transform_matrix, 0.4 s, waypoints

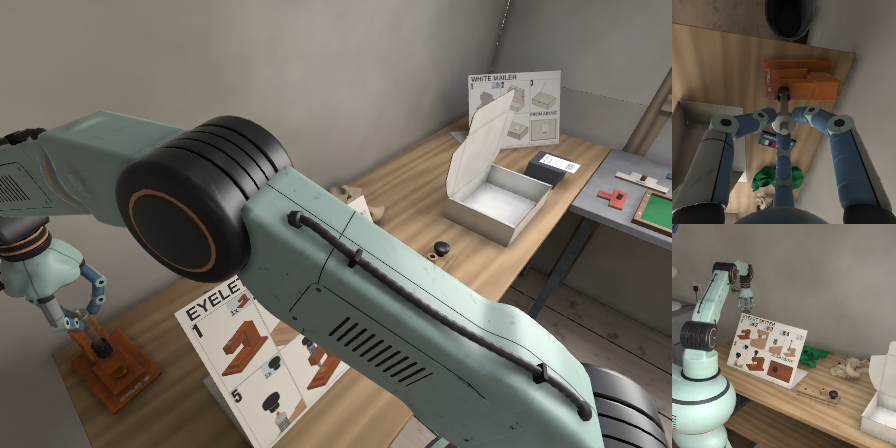R 610 261 1031, 0 2 -100, 92 -38 -1, 22, tips 0 -18 146, 17 9 146, -18 10 146. Base. Camera 78 218 1503, 53 -56 -64, -72 -69 1
matrix: 0.381 0.925 -0.003 0.610 0.925 -0.381 0.016 0.261 0.013 -0.009 -1.000 1.031; gripper: 0.022; thumb: 0.000 -0.018 0.146; index: 0.017 0.009 0.146; middle: -0.018 0.010 0.146
base: 0.000 0.000 0.000

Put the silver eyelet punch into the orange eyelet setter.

matrix: 0.380 0.925 -0.002 0.610 0.925 -0.380 0.016 0.261 0.014 -0.008 -1.000 1.009; gripper: 0.007; thumb: 0.000 -0.008 0.141; index: 0.004 0.002 0.139; middle: -0.004 0.002 0.140
